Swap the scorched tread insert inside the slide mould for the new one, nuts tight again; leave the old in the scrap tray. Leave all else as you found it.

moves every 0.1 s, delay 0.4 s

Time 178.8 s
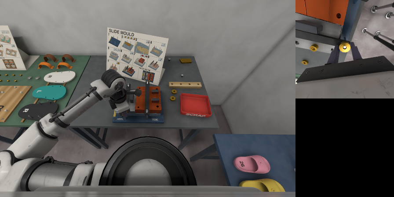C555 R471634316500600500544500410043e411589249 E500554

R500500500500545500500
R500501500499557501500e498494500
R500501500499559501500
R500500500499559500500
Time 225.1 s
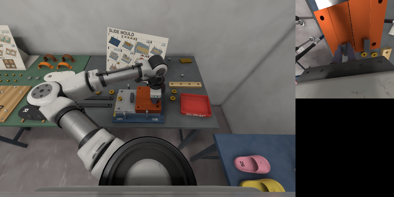C555 R510631332500600500503500600016e427574295 E500554

R496456500e499476497
R489465499e495482491
R472480498e485494477
R456492497e477502463
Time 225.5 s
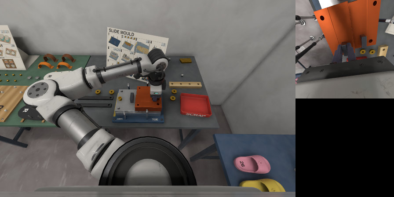C555 R510620332501600500503500600016e427569295 E500554

R444499495e474508453
R440501495e476506449
R438501495e480492445
R437501495e485489447
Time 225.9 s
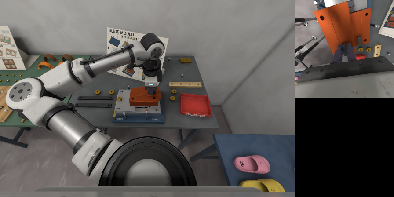C555 R500611331501600500504500600016e421566286 E500554

R437501494e489498452
R438503495499499501500e492508459
R441511495e494511462
R444520495e497513469
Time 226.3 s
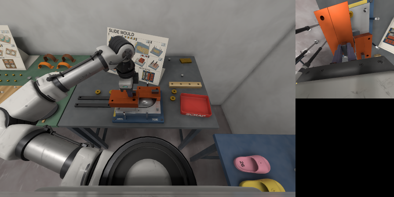C555 R474612330501600501504499600016e413566263 E500554

R454533496e498517475
R465544497
R479547498
R490543499e501520496
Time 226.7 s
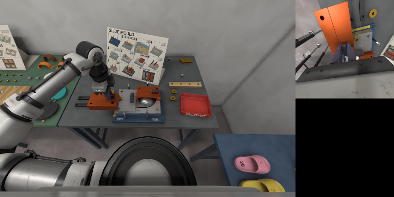C555 R450617328501600500503500600016e410571247 E500554

R498532500e501514500
R500522500e501509502
R501514500e501506503
R501512500500500501517e500502501
